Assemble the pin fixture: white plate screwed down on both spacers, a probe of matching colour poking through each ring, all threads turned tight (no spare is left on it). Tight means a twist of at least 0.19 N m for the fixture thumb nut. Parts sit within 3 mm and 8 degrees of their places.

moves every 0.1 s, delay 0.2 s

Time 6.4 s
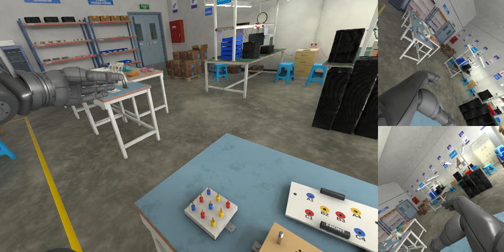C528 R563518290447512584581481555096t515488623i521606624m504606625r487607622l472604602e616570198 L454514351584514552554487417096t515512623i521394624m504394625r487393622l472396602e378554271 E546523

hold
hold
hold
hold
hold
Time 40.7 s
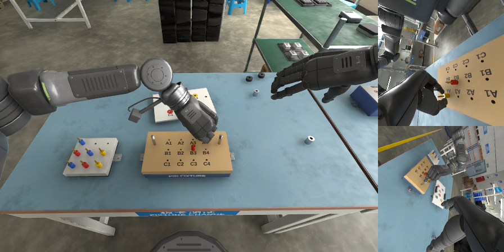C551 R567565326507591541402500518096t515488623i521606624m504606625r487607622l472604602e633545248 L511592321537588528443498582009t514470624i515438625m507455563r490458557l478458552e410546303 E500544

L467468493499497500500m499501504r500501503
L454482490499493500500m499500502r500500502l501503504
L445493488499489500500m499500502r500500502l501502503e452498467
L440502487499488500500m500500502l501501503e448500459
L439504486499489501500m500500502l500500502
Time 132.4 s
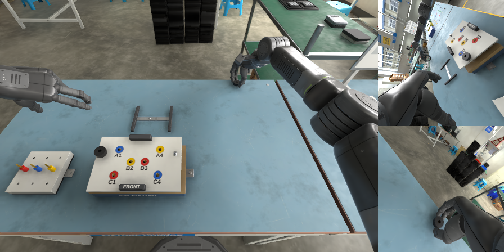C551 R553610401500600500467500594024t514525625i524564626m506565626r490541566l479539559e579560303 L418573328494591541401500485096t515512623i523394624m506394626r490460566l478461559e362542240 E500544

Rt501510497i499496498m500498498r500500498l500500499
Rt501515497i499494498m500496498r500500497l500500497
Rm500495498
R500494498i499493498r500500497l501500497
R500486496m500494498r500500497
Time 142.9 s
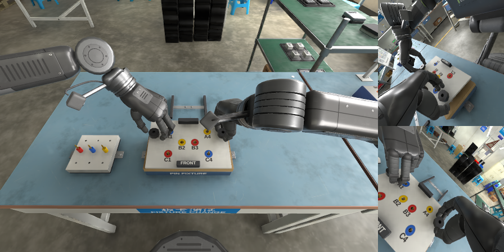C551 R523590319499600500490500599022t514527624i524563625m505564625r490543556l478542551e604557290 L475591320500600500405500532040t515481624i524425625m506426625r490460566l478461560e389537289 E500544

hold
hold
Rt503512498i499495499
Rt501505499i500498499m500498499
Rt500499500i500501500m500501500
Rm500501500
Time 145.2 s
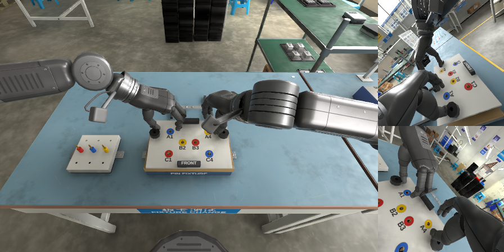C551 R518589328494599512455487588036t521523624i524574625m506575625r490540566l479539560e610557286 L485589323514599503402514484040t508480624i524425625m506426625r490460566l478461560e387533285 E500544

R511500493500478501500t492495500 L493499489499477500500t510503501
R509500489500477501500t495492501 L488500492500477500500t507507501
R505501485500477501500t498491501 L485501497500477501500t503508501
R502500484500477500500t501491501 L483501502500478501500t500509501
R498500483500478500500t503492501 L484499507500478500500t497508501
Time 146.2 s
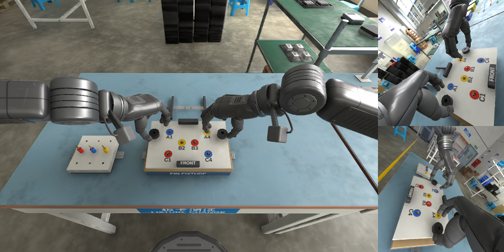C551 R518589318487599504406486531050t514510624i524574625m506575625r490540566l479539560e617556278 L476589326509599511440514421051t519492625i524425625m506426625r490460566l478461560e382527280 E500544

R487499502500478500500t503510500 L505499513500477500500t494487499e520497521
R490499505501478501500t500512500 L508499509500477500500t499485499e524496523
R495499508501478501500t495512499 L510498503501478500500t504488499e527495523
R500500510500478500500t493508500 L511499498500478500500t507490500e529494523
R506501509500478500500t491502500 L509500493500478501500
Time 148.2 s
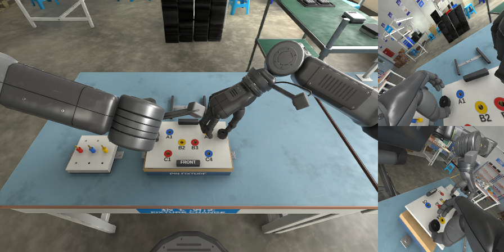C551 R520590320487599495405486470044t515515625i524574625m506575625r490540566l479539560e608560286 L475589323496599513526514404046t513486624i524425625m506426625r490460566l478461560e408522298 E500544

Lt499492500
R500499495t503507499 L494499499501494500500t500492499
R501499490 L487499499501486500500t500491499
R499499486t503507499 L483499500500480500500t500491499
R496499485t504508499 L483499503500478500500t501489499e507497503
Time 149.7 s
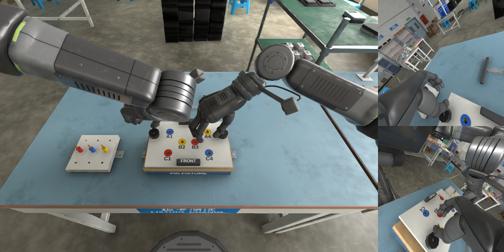C551 R513589317487599495405486471030t516529623i524574625m506575625r490540566l479539560e605559289 L471589327489599509577514438032t518472623i524425625m506426625r490460566l478461560e425513300 E500544

R507500506t497490501 L506499489t495511501e510494499
Rt500491501 Lt494510501
Rt502492501 Lt494507500
R500499499t503493501
Rt504494500 Lt495502500
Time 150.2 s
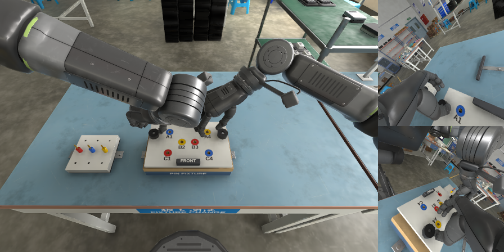C551 R515589320487599495405486471040t511519624i524574625m506575625r490540566l479539560e604559289 L474589325489599509577514438044t516485624i524425625m506426625r490460566l478461560e429511300 E500544

Rt504496500
Rt504497500 Lt495499500
Rt505498500 Lt496498500
Lt496497500
R500499498t506499501 L499500497t496497500
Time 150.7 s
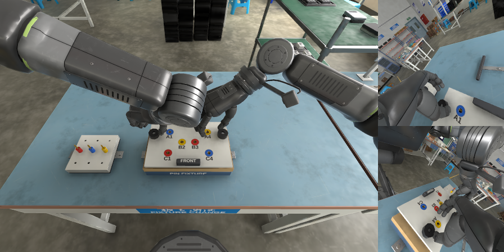C551 R515589321487599495405486470043t512517624i524574625m506575625r490540566l479539560e604559289 L474589325489599509577514438045t515485625i524425625m506426625r490460566l478461560e429511300 E500544

R502499499t506500501 L499500495t496496500
R506497501 L500499493499500498500t496496499
R510493504500500500500t506501500 L502499491496500496500t496496499
R510490503501500498500t506500500 L503500490494500493500
R507489498502500495500 L501503490494500492500t496497499
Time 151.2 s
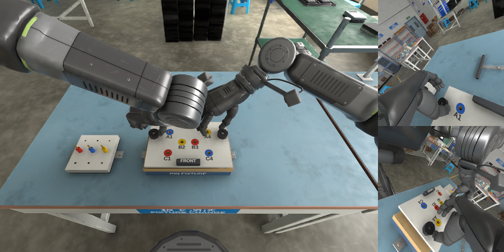C551 R518588322487599495406486470042t517518625i524574625m506575625r490540566l479539560e605559288 L475589322492600506578510438040t514481624i524425625m506426625r490460566l478461560e428511300 E500544

R505493493503500491500t499501500 L499504492495500493500t499499500
R509498490503500490500t497501500 L498503495t503501500
R511505491503500492500t496501500
R509512494 L500499499
R503514497500500498500
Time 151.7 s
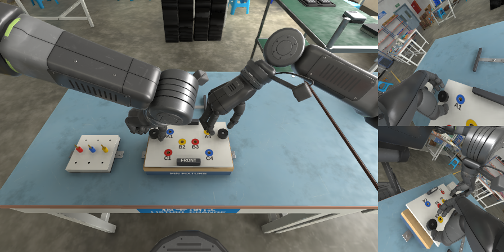C551 R523587319499600499405499470041t516519625i524574625m506575625r490540566l479539560e607555288 L475591320500600500578500438040t514480624i524425625m506426625r490460566l478461560e424513300 E500544

R500509499 Lt501500500
hold
hold
hold
hold
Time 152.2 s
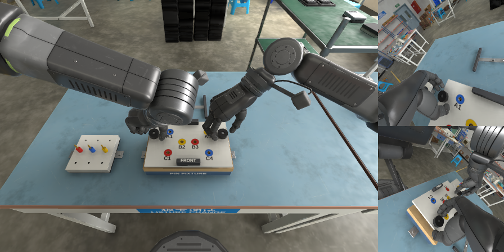C551 R523591319500600499405500470041t515519625i524574625m506575625r490540566l479539560e607556287 L475590320500600500578501438040t515481624i524425625m506426625r490460566l478461560e423513300 E500544

hold
R499499499
L499500499
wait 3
Rt500503500i500498500m500498500 Lt500498500i500502500m500502500
Rt500505500i500495500m500495500 Lt500496500i500504500m500505500
Rt500505500m500495500 Lt500496500i500504500
Rt500505500i500495500m500495500 Lt500496500i500504500m500505500
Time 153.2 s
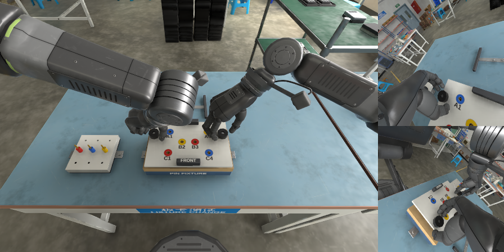C551 R523591319500600499405500470036t515521625i524572625m506573625r490540566l479539560e607556287 L475591320500600500578501438037t515479624i524427625m506428625r490460566l478461560e423513300 E500544

Rt500505500i500496500m500495500 Lt500496500i500504500m500505500
Rt500505500i500496500m500495500 Li500504500
Rt500505500i500495500m500495500 Lt500496500i500504500m500500501
Rt500500499i499500500m500497500 Lt500496500i500504500m500499500
Rt501513496i499495498m500494497r500500499l500500499 Lt500501500i500504500
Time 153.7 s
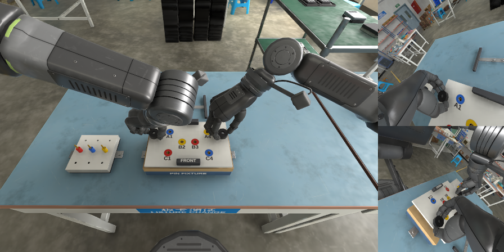C551 R523591319500600499405500470024t515526625i524566626m506565626r490540566l479539560e607556287 L475591320500600500578501438026t515474624i524434625m506433626r490460566l478461560e423513300 E500544

Rt503527490i498488496m499488494r500500497l500500497 Lt500495499i500502500m500504499
Rt504538484i498482494m499483492 Lt502480494i499509497m500511496r500499498l501500498
Rr500500497 Lt503473491i498512496m499514495r500500497
R499498498501501500500i497482494r500500497l501501497 L499499499500502499500i498512496r500500497l501499497
R499498498501510500500m499483492 L499499499500510499500t503474491i498513496m499513495r500500497
R499498498500522500500r500500497 L499499499500521500500t503473491m500513495r500500497l501500497
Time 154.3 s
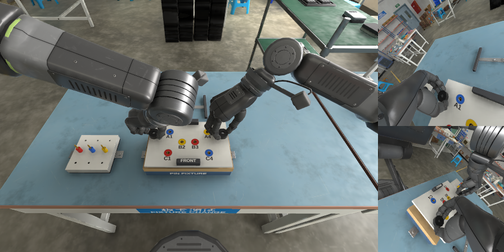C551 R523591319500600500404500471020t514530624i524565625m506564625r490540561l479540555e607556287 L475591320500600500577500436021t515472624i524436625m505435625r490460563l479460557e423513300 E500544

R499499499500535500500r500501497l500500498e519492483 L499499499500534500500t503472490r500500497l500500498e475497490
R499499499500544500500 L499499499500544500500t502472489i498513495r500500497l500500498
R499499499500548500500t505535484r500501497l500500498 L499499499500549499500t502471489i498514495m500514494r500500497l500500498
R499499499500550500500 L499499500500550500500t501471488l500499498e451506478
R498499499500550500500 L499499500500550500500t501470488i497515495r500499498l500499498
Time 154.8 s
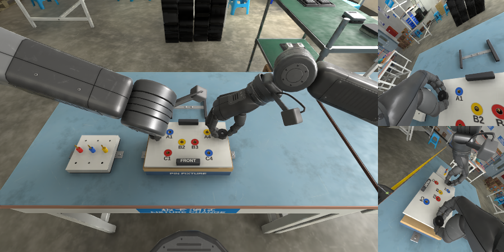C551 R523591319500600499406501534020t514530624i523565625m505564625r490541557l479540552e615553281 L475591320500600500524500403020t517471624i524436625m505435625r490460559l479460554e410513295 E500544

R498499500500550500500r499501499l500501499 L500499499501549500500t501468487i497516495m500515494l500499498e455509473
R498498500500544501500 L500499500501544499500t500465485i497518494m500516493r500499499
R499498500501536500500 L500499499500536499500t499465484i498518493r499499499l500499499
R499498501501522500500 L500499499500522499500t497465484
Lt495466484r499499499
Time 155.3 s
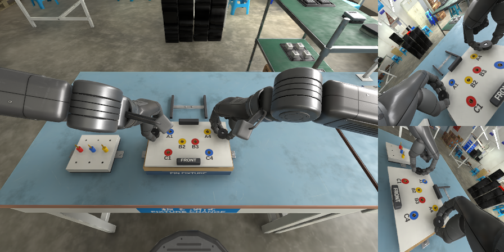C551 R523591319499600500450500586020t511529624i523564625m505564625r490542556l478541551e614551282 L475591320500600500456500410019t522470624i524437625m505437625r490458557l478459551e391518284 E500544

Rt510536484m500484493r500501499l500501500
Lt493466484r500499499
hold
R500498501500505499500 L501499499500505500500t492466484
R500499500500515499500 L501499499500514500500
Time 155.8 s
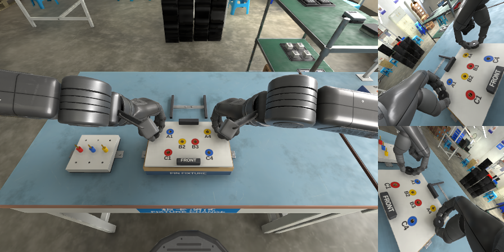C551 R523591319499600500453500589020t511529624i523563625m505564625r490543556l478542551e613551283 L475591320501600500452500412018t522470624i524437625m505437625r490457556l478458551e389519283 E500544

R499499500500525500500 L500499499500525500500t491466484
R499499501500532500500t511537484e476497521 L500499499500533500500e491500491
R500499501500536500500 L500499499500536500500t490466484
R500499501500538499500 L500499499500538500500e493512498
R500499500500538499500e464486525 L501499499500538500500t488467484e491531504
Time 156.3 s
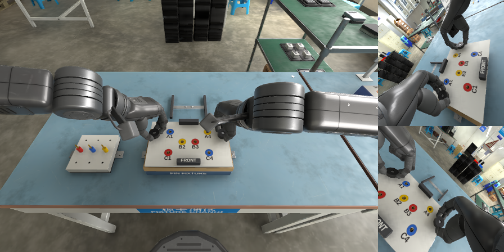C551 R523591319499600500496500600020t510529624i524563625m505564625r490543556l478542551e605551290 L475591320500600499419500441018t522469624i524437625m505437625r490457556l478458551e385519280 E500544

R500499501499536499500t514537483m500483492e466473522 L500499499501537500500
R501499501499533499500e470468517 L500499499500533500500
R502498500500525499500t517537483m499481491e477475511 L500498498500525500500e502518508
R502498499500514499500 L501498498500515500500
Rt520537483i497487495m499480491
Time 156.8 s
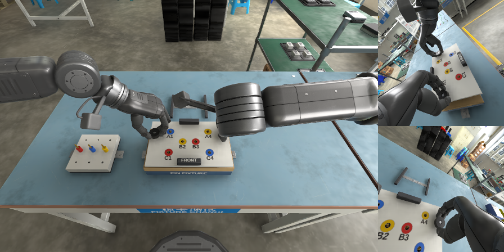C551 R523591319499600501543500590019t507529623i524561624m506566625r490543556l478542551e592541299 L475591320500600499401500486016t527468623i524435625m505439624r490457556l478458551e384530282 E500544

hold
Rt521537482
Rt516529489i498490496m498484493
Rt506510498i499496499m499494498
Rt498500500i500501500m499500500
Rt499499500m500501500
R503499499t500499500i500502500m500502500
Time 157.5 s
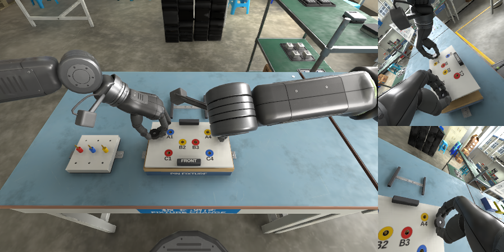C551 R523591319499600501545500589021t508528624i524561625m507567626r490543556l478542551e591540299 L475591320501600500401501488016t527468623i524435625m505439624r490457556l478458551e384532282 E500544

Rt501499500i500502500m500502500
Rt502494500i500506500m500505500r500499501l500499501
Rt505489500i500514501m500510500r500499502l500500503
Rt507490500i499515500m500507499r500498506l500499504
Rt505495500i500507500r500499504l501498506
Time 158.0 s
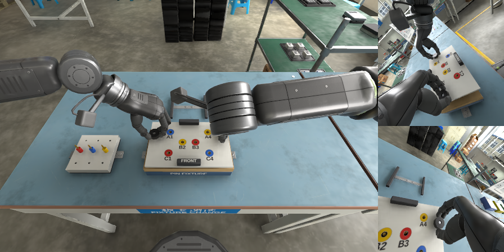C551 R523591319499600500546500589031t508523624i524567625m507571626r490542556l478542552e591540299 L475591320501600500401501488016t527468623i524435625m504439624r490457556l478458551e384532282 E500544

Rt503500500i500501500r501497504
Rr500498503l501500502
R500497499500498500500r500499503l501500502e501495499 L501498497500504500500
R500490499500488500500e510481493 L501498497500514501500
R501481499500476500500t501500500e522476485 L500498497500525501500
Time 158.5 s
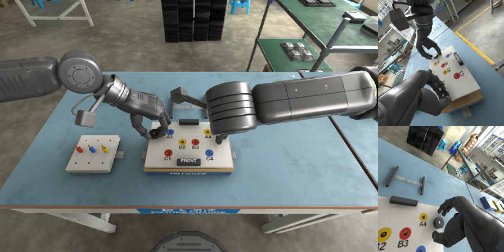C551 R523591319500600500546500589045t514517624i524577625m507577625r490539563l478540558e591540299 L475591320501600500401501488016t527468623i524435625m504439624r490457556l478458551e384532282 E500544

R505469498500462500500r500501501l500499501e540479473 L501499497500533501500
R509461498500452500500r500501501e553492463 L501499497500534500500
R518460499500449501500r500501501e560503453 L500498497500524500500
R527464499500451501500 L500498496
R533471499500453501500r500500501 L499498496500505501500i498521492m502509495
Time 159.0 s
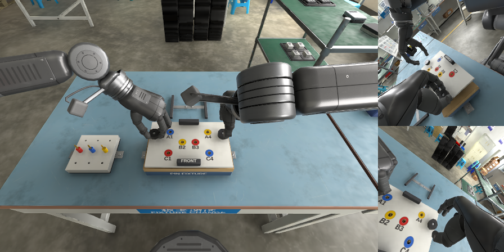C551 R525579319500600499494501600045t515517624i524576625m507577625r490540565l478539560e609533286 L475591320501600500403501526013t531466622i523434625m504442624r490457556l478458551e388536288 E500544

R534479498501455501500
R534485499501457500500
R529490500501461500500
R520493499500468500500
R510496499500481500500
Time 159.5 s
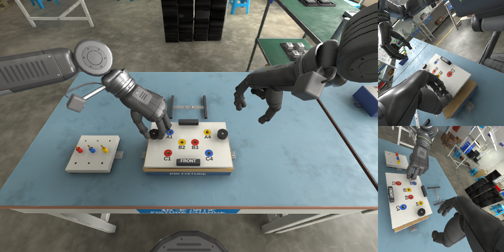C551 R542568319500600500424500565045t515517624i524576625m507577625r490540566l478539560e625539265 L475591320501600500405501530012t532465622i524435625m505442624r490457556l478458551e388537288 E500544

R503497498500492500500
hold
hold
R499499499
hold
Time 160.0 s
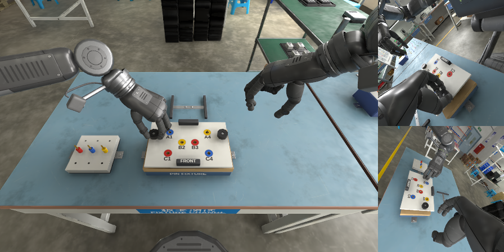C551 R544567319500600499414500551045t515517624i524576625m507577625r490540566l478539560e626540264 L475591320501600500405501530012t533465622i524434625m505442624r490457556l478458551e388537288 E500544

Lt488479492i499513496m500505497
Lt496496499i500503499m500501499
Lt500501500i500499500m500499500
Lt499502500i499499500m501498500
Lt498503500i499499500m501497500
Lt498503500i500498500m501496500
Lt494509502i500494500m501488501r500501502l500501501
Lt491518503i500488500m501481501r500503503l500500503
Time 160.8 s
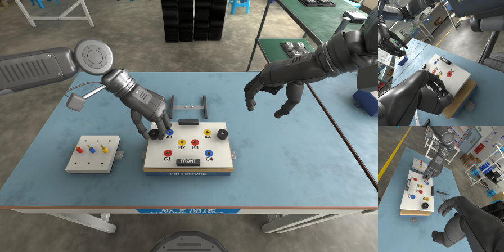C551 R544567319500600499414500551045t515517624i524576625m507577625r490540566l478539560e626540264 L475591320501600500405501531017t534468621i524431625m505440624r490457556l478458551e389537288 E500544

Lt485514502i499492500m502481500r500502506l500501504
Lt488508501i499498500m501491500r500501504l501503504
Lt491501500m501500500r500500503l501502505
Li500502500m500503501r500500502
L500496499r500500502
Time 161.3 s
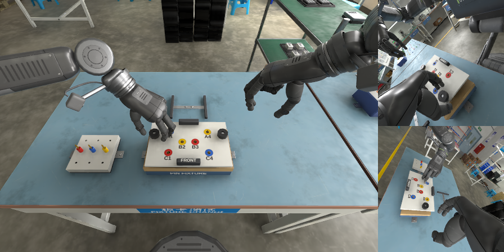C551 R544567319500600499414500551045t515517624i524576625m507577625r490540566l478539560e626540265 L475591320500600500405500532047t518483624i524422625m507420625r490460562l478461556e389537289 E500544

L500488499t499500500m500501500r500500502l500500502
L499478499r500500502
L495467499r500500502
L488460499
L478459499e490485487
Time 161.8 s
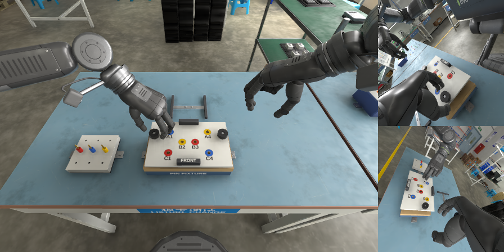C551 R544567319500600499414500551045t515517624i524576625m507577625r490540566l478539560e626540265 L475586320500600500405500532044t516483624i524424625m507423625r490460565l478461560e389534288 E500544

L468465499e485488482
L460472499e482493479
L459480499e482498479
L465488499
L476493499
